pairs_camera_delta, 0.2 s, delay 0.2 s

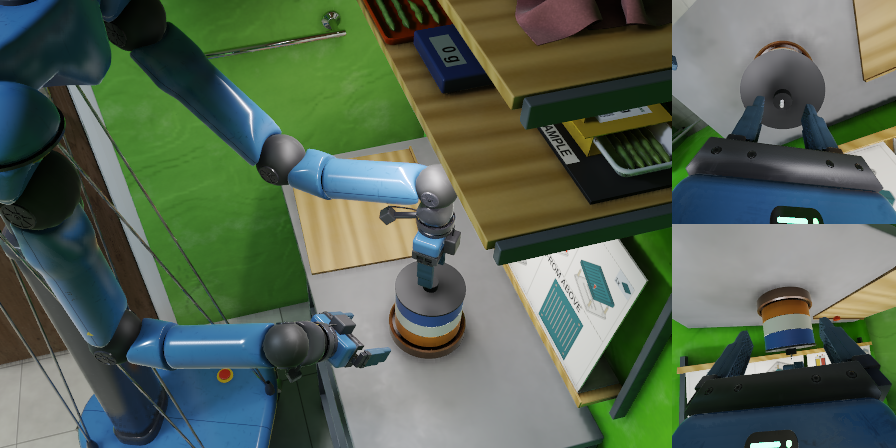R 53 213 1324, 60 7 80, -65 -55 53, 94. L 184 88 1353, 5 68 73, 45 -67 59, 54. Base. Camera 1258, -4 -67 -74

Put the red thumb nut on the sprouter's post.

R: position x=+0 y=+0 z=+0 | L: position x=+5 y=-55 z=+37 rotation rx=-1.4 ry=-3.0 rz=-8.2 | base forward=+0 left=+0 turn_left=+0.0
